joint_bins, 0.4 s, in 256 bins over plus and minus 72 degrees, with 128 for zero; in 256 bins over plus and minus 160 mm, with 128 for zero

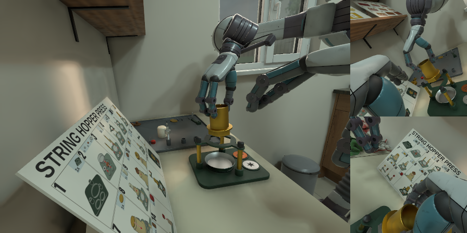R joints 107 47 -96 126 56 -62 57, 599 -31 210, 0 0 -100, 85 53 0, 49, tips 21 23 153, 34 92 155, 8 92 155. L joints -20 110 15 133 44 2 40, 536 192 234, 26 -36 -90, -51 73 -45, 119, tips 21 14 152, 30 -130 154, 6 -130 154. Torso joints 517. Base. Camera 742 435 344, -1 -95 -30, -100 4 -7

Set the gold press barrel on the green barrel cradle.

127 127 127 128 126 129 129 73 128 128 128 128 128 128 128 128 128 128 128 128 128 128 128 128 255 128 128 128 128 128 128 128 128 128 128 128 128 128
